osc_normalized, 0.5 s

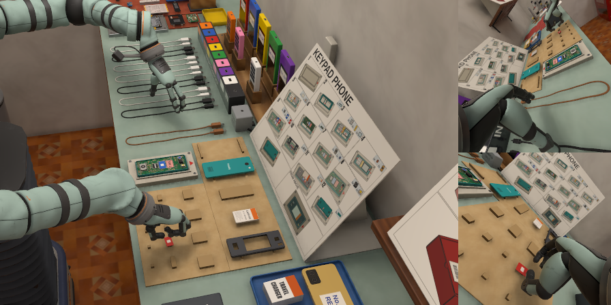R 520 -384 30, 2 0 -100, 100 -3 2, 9, tips 15 24 90, 15 54 92, 5 36 62. L 582 36 70, 0 0 -100, -57 82 0, 81, tips 13 10 103, 18 -89 104, 3 -90 105. Base. Camera 431 -1106 922, 21 71 -67, 97 -25 4

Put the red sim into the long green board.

[0.002, 0.025, -0.098, 0.000, -0.008, 0.161, 0.77, 0.000, 0.000, 0.000, 0.000, 0.000, 0.000, 0.000, 0.000, 0.000, 0.000, 0.000, 0.000, 0.000, 0.000, 0.000, -1.00, 0.000, 0.000, 0.000, 0.000, 0.000, 0.000, 0.000, 0.000, 0.000, 0.000, 0.000, 0.000]
